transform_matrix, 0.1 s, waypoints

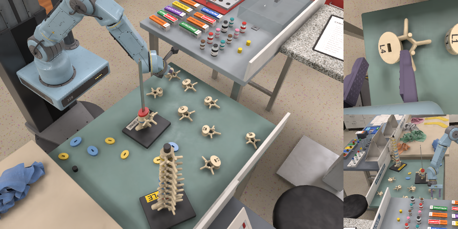R 499 280 53, 2 68 -73, 100 -3 0, 46. Base. Camera 1070 -514 967, -35 51 -78, 81 59 2
matrix: 0.027 0.999 0.021 0.499 0.730 -0.034 0.682 0.280 0.682 -0.003 -0.731 0.053; gripper: 0.046
base: 0.000 0.000 0.000

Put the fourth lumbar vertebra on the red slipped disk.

matrix: 0.028 0.999 0.021 0.500 0.731 -0.035 0.682 0.288 0.682 -0.004 -0.731 0.044
base: 0.000 0.001 0.001
